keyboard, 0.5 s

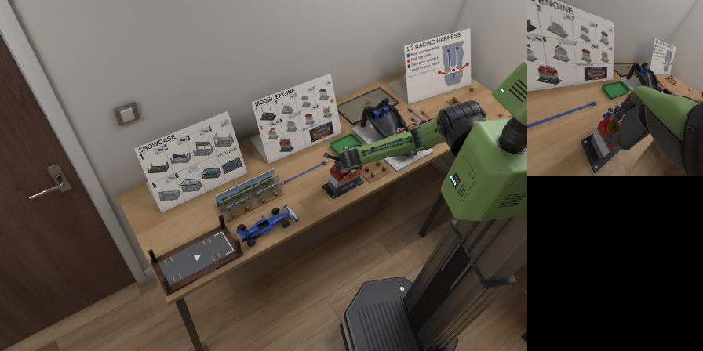R 301 1299 1114, -18 98 8, 40 0 92, 10, tips 15 30 124, 15 65 125, 6 45 63, -11 43 56. Base. Camera 1447, 0 77 64, 100 0 0

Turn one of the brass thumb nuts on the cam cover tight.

> a1 w1 q48 z6 thumb 0 -6 1 index 0 7 1
